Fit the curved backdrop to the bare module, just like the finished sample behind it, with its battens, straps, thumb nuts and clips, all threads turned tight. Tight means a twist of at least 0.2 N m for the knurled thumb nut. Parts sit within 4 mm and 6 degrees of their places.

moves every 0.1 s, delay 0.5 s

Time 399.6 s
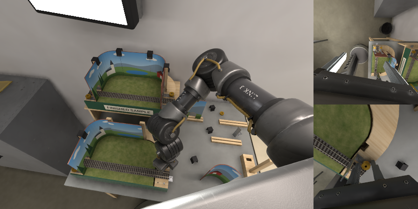C552 R509674299500600500561500579032e541574342 L386570272500600501534499594110e356500218 E486552

R500500500500438500500e502502500
R500500500500439500500
R500500500500438500500
R500500500500439500500
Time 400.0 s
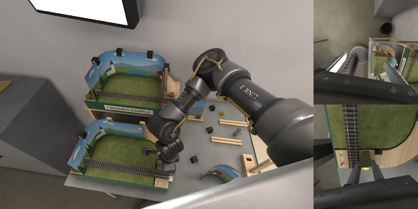C552 R509674299499600500477500597032e542574342 L386570272500600501534499594110e356500218 E486552

R500500500500443500469
R500500500500464500500
hold
hold
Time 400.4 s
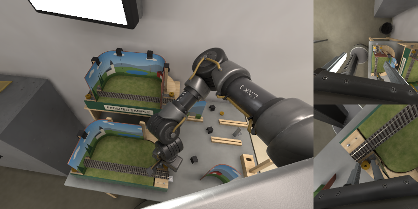C552 R509674299500600500410500544032e541574342 L386570272500600501534499594110e356500218 E486552

R500500500500504500500
R500500500500524500500
R500500500500547500500
R500500500500559500500
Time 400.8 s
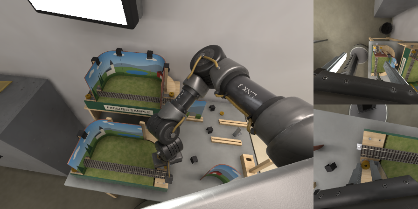C552 R509674300500600500404500471024e539572342 L386570272500600501534499594110e356500218 E486552

R500500500500561500500
R499500500500561500500
R499500500500561500500e505506499
R499500500500561500500
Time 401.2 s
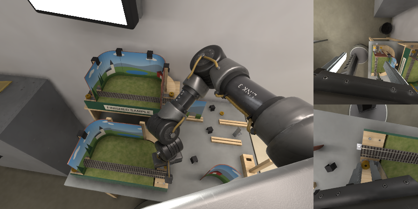C552 R509674300500600500402500482024e540572342 L386570272500600501534499594110e356500218 E486552

R499500500500561500500
R499500500500562500500
R499500501500561500500e504505499
R500500501500562500500
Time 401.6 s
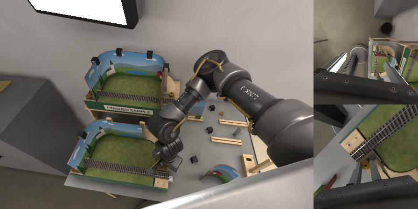C552 R509674299500600500423500563024e543576342 L386570272500600501534499594110e356500218 E486552

R500500501500561500500
R500500501500560500500
R500500501500560500500
R500500501500561500500e502504499
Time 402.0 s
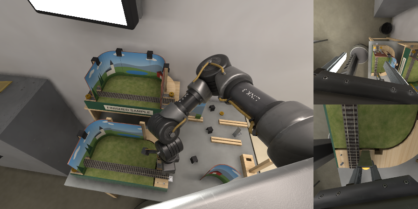C552 R509674299500600500500500600023e546579341 L386570272500600501534499594110e356500218 E486552

R500500501500561500500e496495501
R500500501500561500500e495493502
R500500501500561500500
R500500501500561500500
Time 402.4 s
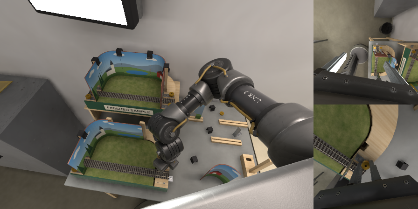C552 R509674299499600500578501563023e548582341 L386570272500600501534499594110e356500218 E486552

R500500501499561500500e499499499
R500500501499561500500e496493501
R500500501500561500500
R500500501500561500500
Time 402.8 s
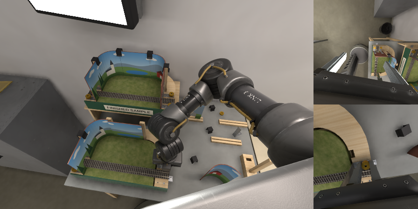C552 R509674299499600500598501480023e547582341 L386570272500600501534499594110e356500218 E486552

R500500501500561500500e503505499
R500500501499561500500
R500500501499558500500e497494501
R500500501500537500500
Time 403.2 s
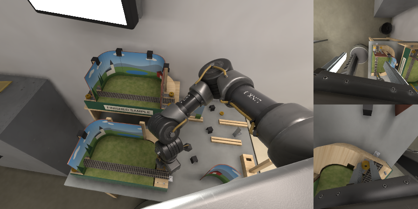C552 R509674299499600500547500412023e547582341 L386570272500600501534499594110e355500218 E486552

hold
R500500501500502500500
hold
R500500500
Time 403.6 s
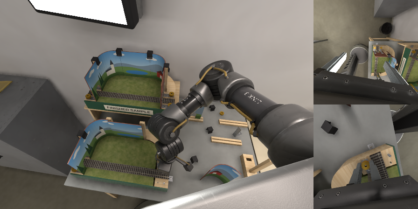C552 R509674299499600500461500408023e549584340 L386570272500600501534499594110e356500218 E486552

hold
hold
hold
R500500500500500500510
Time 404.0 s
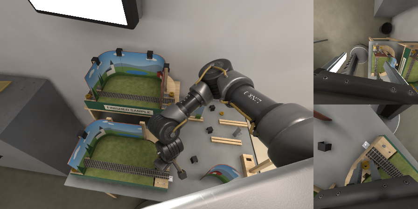C552 R509674299499600500433500426023e548582341 L386570272500600501534499594110e356500218 E486552

R500500500500500500509
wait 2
R500500500500498500500
R500500500500481500500
R500500500500458500500
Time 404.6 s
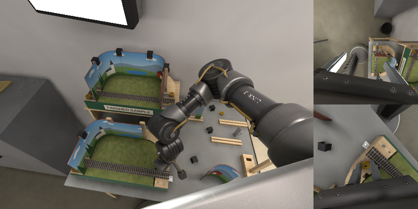C552 R509674299499600500433500426032e547582341 L386570272500600501534499594110e356500218 E486552

R500500500500445500500
R500500501500441500500e494491502
R500500500500441500500
R500499500500441500500
R500499500500441500500
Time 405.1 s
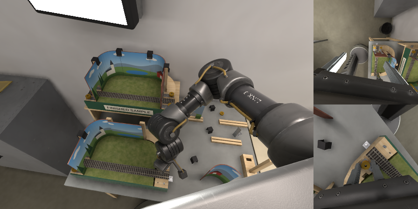C552 R509675299499600500441500419032e547582341 L386570272500600501534499594110e356500218 E486552

R501500500500441500500e494492501
R501501500500441500500
R500500500500441501500
R500500500500441501500e493492500
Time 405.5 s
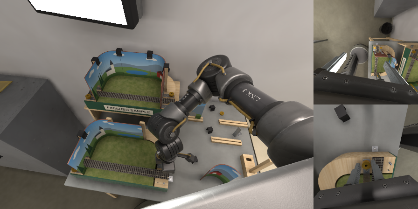C552 R509675300500600500520500402032e545579341 L386570272500600501534499594110e356500218 E486552

R500499500501440500500
R500499500501441500500
R500500500500441500500e504504500
R500500500500441500500
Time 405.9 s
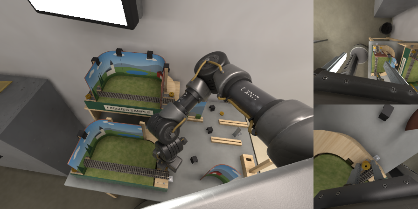C552 R509675300500600500587500451032e543576342 L386570272500600501534499594110e356500218 E486552

R501500500500441500500
R500500500500441500500
R500500500500441500500e504504500
R500500500500441500500
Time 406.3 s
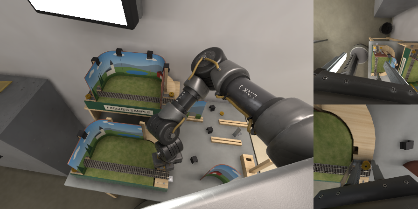C552 R509674300500600500594500534032e540573342 L386570272500600501534499594110e356500218 E486552

R501500500500440500500
R500500500500440500500
R500500500500443500469e503503500
R500500500500460500500
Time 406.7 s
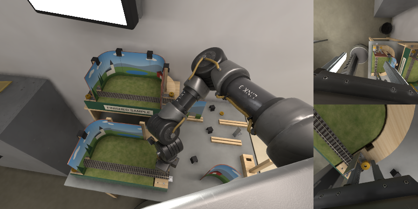C552 R509675299500600500536500593032e540573342 L386570272500600501534499594110e355500218 E486552

R500500500500483500500
hold
R500500501500501500500
R500500501500519500500
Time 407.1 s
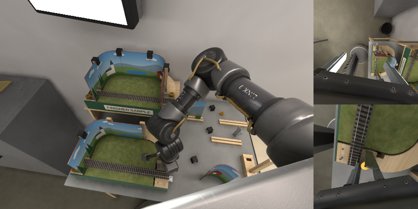C552 R509675299500600500454500589032e540573342 L386570272500600501534499594110e356500218 E486552

R500500501500541500500
R500500501500555500500
R500500501500558500500
R500500501500559500500
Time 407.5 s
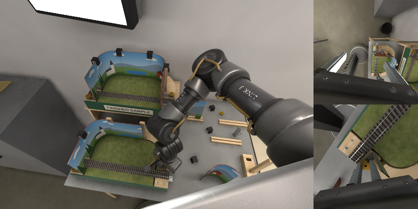C552 R509675299500600500425500567023e541575342 L386570272500600501534499594110e355500218 E486552

R500500501500559500500
R500500501500559500500e504505499
R500500501500558500500
R500500501500558500500
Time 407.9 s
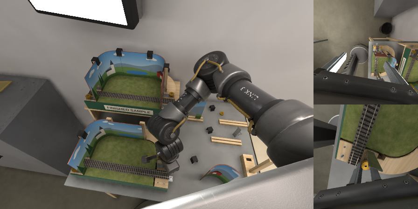C552 R509675299500600500464500593023e543577342 L386570272500600501534499594110e356500218 E486552

R500500501500558500500
R500500501500549500500
R500500501500537500500
R500500501500531500500
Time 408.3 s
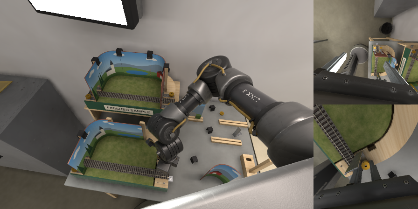C552 R509675299500600500546500589023e546580341 L386570272500600501534499594110e356500218 E486552

R500500501500530500500e500500500
R500500501500529500500e495492502
R500500501500528500500e493489503
R500500500500497500500e501502500
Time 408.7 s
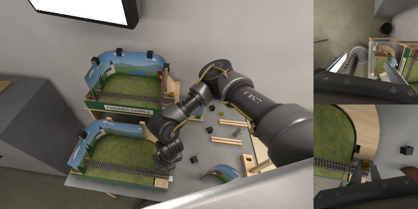C552 R509675299500600500595500530023e548583341 L386570272500600501534499594110e356500218 E486552

R500500500
hold
hold
hold
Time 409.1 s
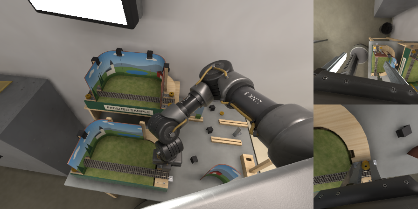C552 R509675299500600500599500487023e548582341 L386570272500600501534499594110e356500218 E486552

R500500500500509500500
R500500500500520500500
R500500500500527500500e500499500
R500500499500528500500e495492502
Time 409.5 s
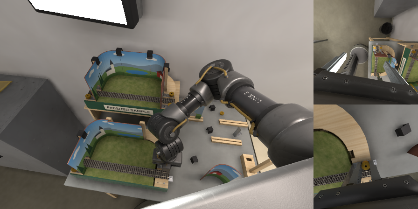C552 R509674299500600500599500489023e548582341 L386570272500600501534499594110e356500218 E486552

R500500500500527500500
R500500500500525500500
R500500500500516500500
R500500500500507500500
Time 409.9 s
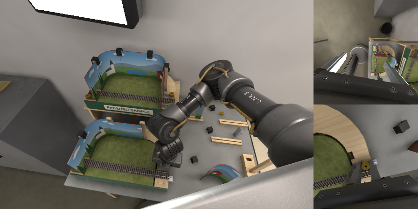C552 R509674299500600500597500477023e548583340 L386570272500600501534499594110e356500218 E486552

hold
hold
R500500500500500500510
R500500500500500500508
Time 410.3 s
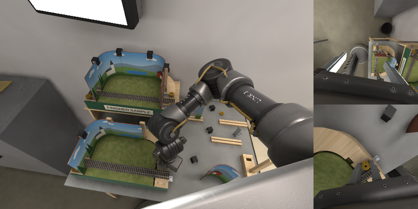C552 R509675300500600500582500443025e548582341 L386570272500600501534499594110e356500218 E486552

hold
hold
hold
hold
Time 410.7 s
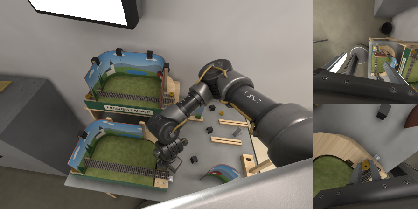C552 R509675299500600500578500438024e548582341 L386570272500600501534499594110e356500218 E486552

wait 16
R501493500e498492503
R500485500e496485505
R500473500e491473507
R500463499e486457510
R501457500e486452508
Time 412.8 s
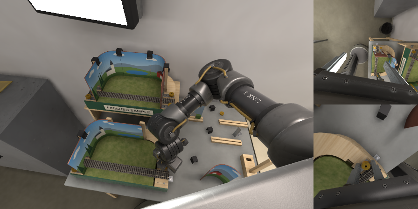C552 R509675299500600500578500438032e548582341 L386570272500600501534499594110e356500218 E486552

R502456501500499500500e494456506
R506463503500498500500e503464505
R513474506500496500488
R525487511500492500500
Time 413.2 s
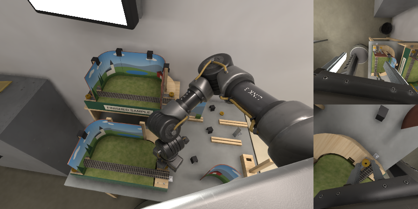C552 R509669299500600500578500438032e546576342 L386570272500600501534499594110e356500218 E486552

R535497516499489500500
R545505521499486500500
R553509524500484500500
R556511526500483500500
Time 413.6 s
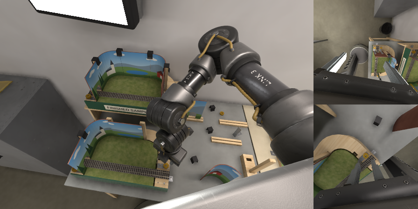C552 R511651300499600500579501439032e543558345 L386570272500600501534499594110e356500218 E486552

R556511526500482500500e582502481
R555511525501482500500
R555510525501482500500
R555510525500482500500
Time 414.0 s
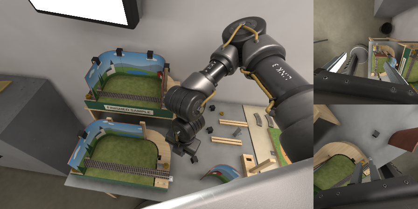C552 R524648306499600500587500451020e562555347 L386570272500600501534499594110e356500218 E486552

R555510526500482500500
R555510526501482500500e547496464
R555510526501481500500
R554510526501482500500
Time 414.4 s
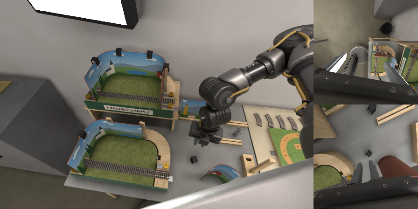C552 R546653318499600500597501474020e596557341 L386570272500600501534499594110e355500218 E486552

R553510525500482500500
R549509523500483500500
R543508520501485500500
R536509517501488499500
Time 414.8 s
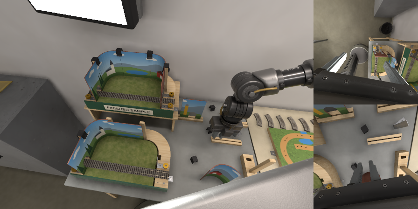C552 R570658329499600499600501500020e622556326 L386570272500600501534499594110e355500218 E486552

R528510513501491499500
R518510509500494500500
R511509505500496500500
R505505503
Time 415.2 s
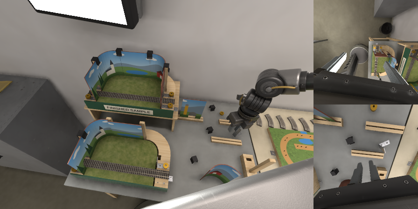C552 R592662340499600499597501525020e634556314 L386570272500600501534499594110e356500218 E486552

hold
hold
hold
hold
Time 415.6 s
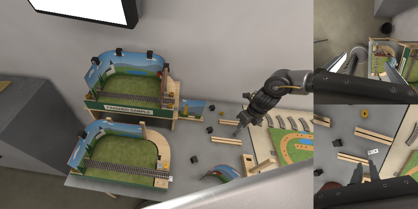C552 R604666346499600500593501538020e636557311 L386570272500600501534499594110e356500218 E486552

R500505500
R500510500
R500516499
R499519500
R500518499
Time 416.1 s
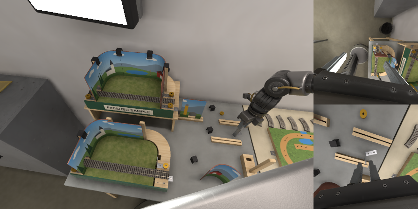C552 R605667347500600500592501540020e636558311 L386570272500600501534499594110e356500218 E486552

R500512500
R500506500
hold
hold
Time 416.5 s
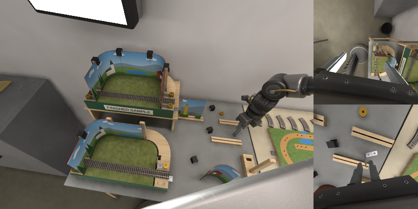C552 R605672346500600500592501539020e635559313 L386570272500600501534499594110e356500218 E486552

R500500500501500500480
hold
hold
hold
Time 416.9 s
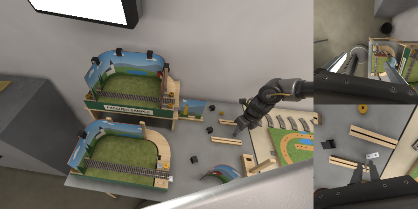C552 R605677346500600500592501540020e633562314 L386570272500600501534499594110e356500218 E486552

R500499500
R500494500
R499487500
R500476499
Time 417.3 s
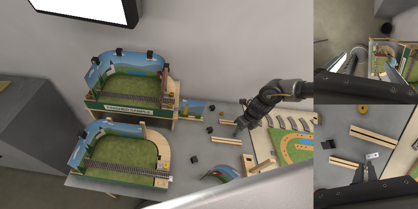C552 R605677347500600500592500540005e633562314 L386570272500600501534499594110e356500218 E486552

R500468499
R500464500
R499465500
R500473500
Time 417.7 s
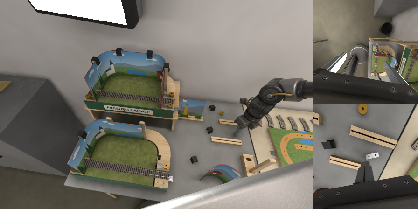C552 R605675347500600501592500539002e634562313 L386570272500600500534499594110e356500218 E486552

R500482500
R500491500
hold
hold
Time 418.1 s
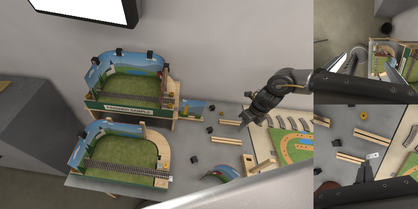C552 R605662347500600501592500540002e637557310 L386570272500600501534499594110e356500218 E486552

hold
R493500498500501500500
R484499496500502500500
R471498492500503500500
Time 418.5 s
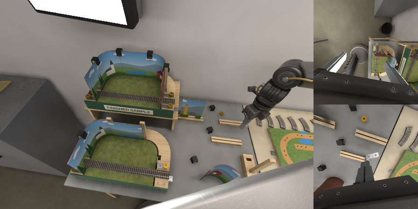C552 R605655346500600501592500539002e639554307 L386570272500600501534499594110e356500218 E486552

R461497489500505500500
R451497485500506500500e481500524
R443497481500507500500e474499531
R439496479499508500500
R440496477499508500500
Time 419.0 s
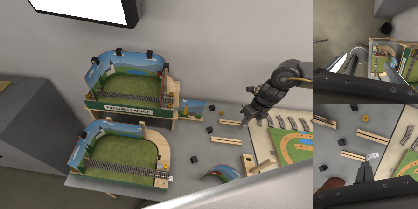C552 R602655346500600501592500538002e638554308 L386570272500600501534499594110e355500218 E486552

R440496475500508500500
R442497472500508500500
R443497471499508500500e441504537
R443496469499508500500
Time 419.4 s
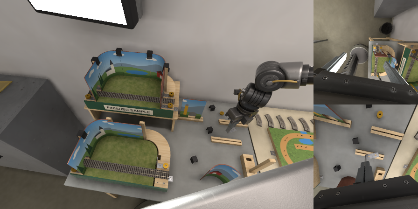C552 R582654339500600501595500530002e631554318 L386570272500600501534499594110e356500218 E486552

R444496468500508500500
R444496466500508500500e415496526
R446497464500508500500e409493519
R447497462500508500500e409497510
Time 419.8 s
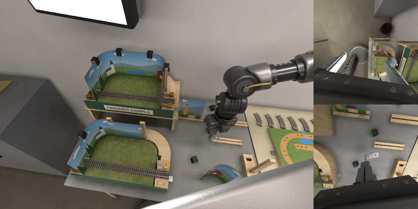C552 R558653328500600501598500520002e612557333 L386570272500600500534499594110e356500218 E486552

R449498460499508500500e412503498
R451500460499508500500e411494490
R455502462500508500500e418495484
R460504465500507500500e432501480
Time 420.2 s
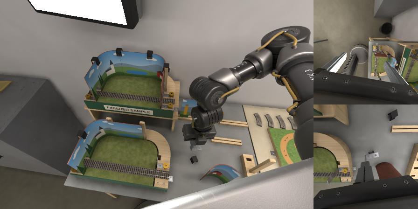C552 R534651314500600501600500509002e580558345 L386570272500600500534500594110e356500218 E486552

R468506470499505501500e451508480
R476507477500504501500e466510485
R486509486e479512488
R493510493500501500500e490510494
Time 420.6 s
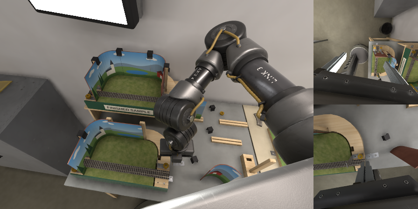C552 R513651298500600500600500497002e542556345 L386570272500600500534500594110e356500218 E486552

R499508497
hold
R500500500
hold
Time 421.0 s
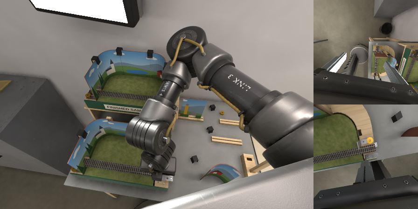C552 R500652285500600500599500489002e519558337 L386569272500600501534499594110e356500218 E486552

hold
R500502501
R500505501
R501506501
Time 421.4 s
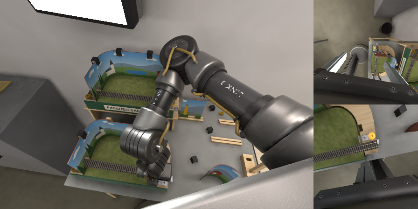C552 R497656283500600500599500488002e516561335 L386570272500600501534499594110e356500218 E486552

R501506500
R500506500
R500506500
R500505500
R500505500
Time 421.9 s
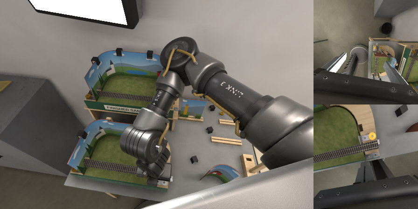C552 R497657283500600500599500488002e516562335 L386570272500600501534499594110e356500218 E486552

R500506500
R500505500
hold
R500500500
